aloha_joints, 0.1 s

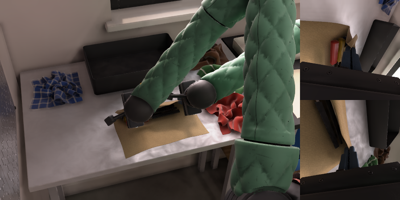R joints 111 -4 -108 108 -123 76 19, 646 318 55, 70 15 -70, 69 14 71, 2. L joints 138 -11 137 138 134 53 -43, 605 508 56, 70 15 -70, 68 14 72, 2. Torso joints 550. Camera -356 519 943, 75 -7 -66, -9 -100 0
[2.410, -0.187, 2.386, 2.405, 2.338, 0.931, -0.746, 0.02, 1.929, -0.067, -1.881, 1.879, -2.140, 1.323, 0.340, 0.02, 0.550]

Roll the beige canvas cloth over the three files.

[2.355, -0.172, 2.386, 2.448, 2.482, 1.087, -0.851, 0.01, 1.930, -0.092, -1.921, 1.923, -2.261, 1.369, 0.442, 0.00, 0.549]
